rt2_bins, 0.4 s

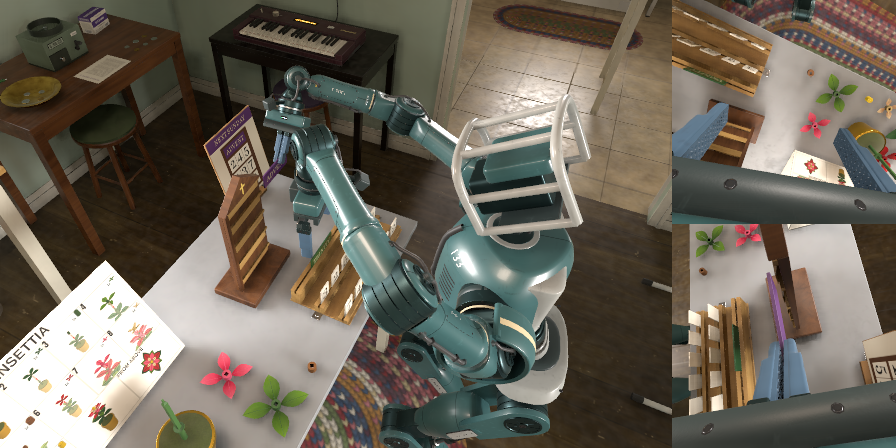R 609 -205 1057, 8 59 -80, 99 -14 -1, 3. L 403 107 1170, 0 0 -100, 0 100 0, 110. Base. Camera 179 733 1893, 19 -66 -73, -96 -28 0

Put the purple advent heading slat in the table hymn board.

0 134 137 128 125 128 129 255 128 128 128 128 128 128 0 128 128 128
